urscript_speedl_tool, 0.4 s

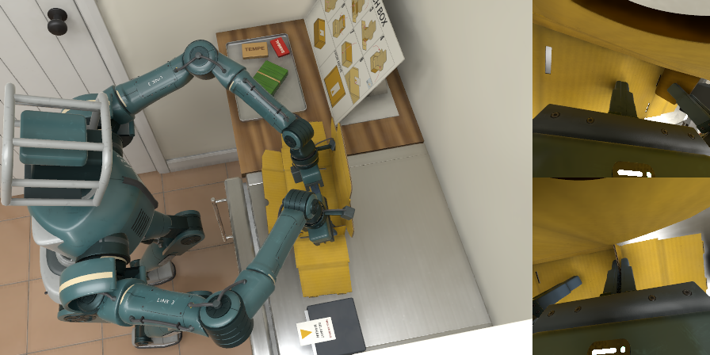R 127 1215 454, 40 91 5, 12 0 -99, 3. L 100 1245 558, 27 86 -43, 13 -48 -87, 0. Base. Camera 1262, -3 89 45, 100 3 0

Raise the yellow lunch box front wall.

speedl(in_tool([-0.038, 0.001, 0.061, -0.02, 0.39, 0.04]), a=5) # right
rq_move(245) # right
speedl(in_tool([0.000, 0.000, 0.000, 0.00, 0.00, 0.00]), a=5) # left
rq_move(254) # left
set_base([0.000, 0.000, 0.000])
